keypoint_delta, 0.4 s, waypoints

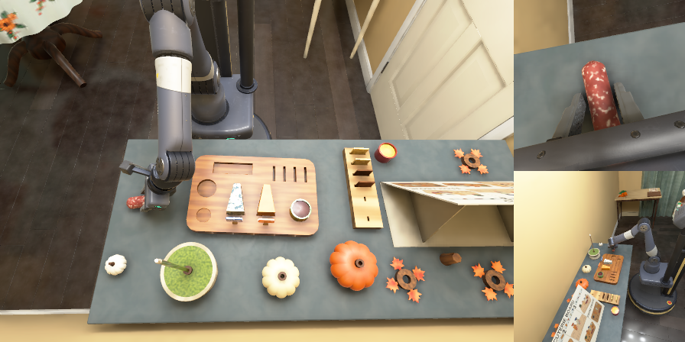R -297 708 230, -58 81 -10, -16 1 99, 41. Base. Camera 734, 2 91 41, 100 -2 0

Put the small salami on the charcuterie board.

R500500500499499504501499494 B500500500
